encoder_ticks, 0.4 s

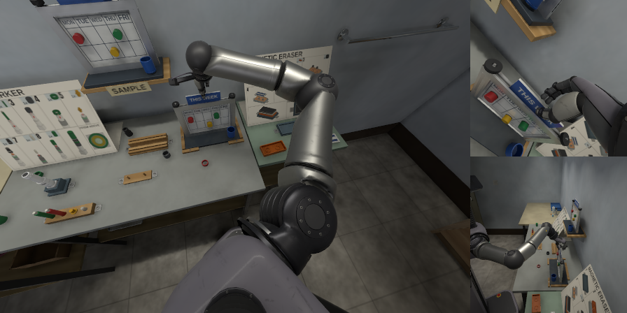R joints 109 66 80 101 -116 -79 65, 554 -301 1032, 3 -2 -100, 87 -49 3, 16, tips 12 25 105, 20 54 106, 5 54 106, -9 34 55. Torso joints 754. Base. Head -43 59. Camera 101 -48 1411, 38 -35 -86, -68 -74 0
3291,2797,2963,3196,727,1144,2790,16,12,25,105,20,54,106,5,54,106,-9,34,55,754,0,0,2048,1563,2718

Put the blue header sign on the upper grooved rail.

3327,2807,3013,3221,759,1068,2769,40,12,12,105,20,67,106,5,67,106,-9,34,55,754,0,0,2048,1563,2718
